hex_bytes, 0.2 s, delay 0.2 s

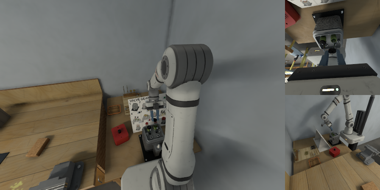R 84 531 387, 8 85 -52, 98 3 20, 26. Base. Camera 785, 0 64 77, 100 0 0

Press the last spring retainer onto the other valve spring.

8237FF8437FF7F780BFF0800800800
